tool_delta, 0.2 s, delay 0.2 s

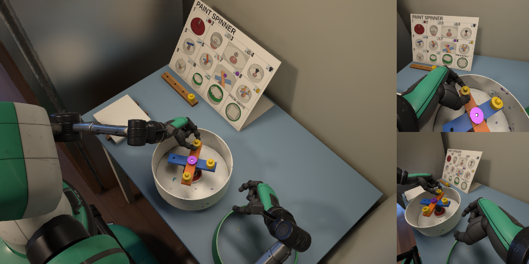R 121 923 365, -61 77 21, 32 0 95, 27, tips 15 18 124, 15 75 125, 6 43 74, -10 40 66, -22 39 60. L -2 953 563, 57 80 -19, -34 2 -94, 11, tips 16 -28 124, 15 -63 125, 6 -45 63, -10 -43 56, -22 -42 51. Base. Camera 1096, 1 85 53, 100 -1 0

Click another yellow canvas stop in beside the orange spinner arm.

R500500500500500500501t500499500i500500500m500500500r500500500l500500500 L505499492499500501504t500503500i500496500m500500500r500500500l500500500
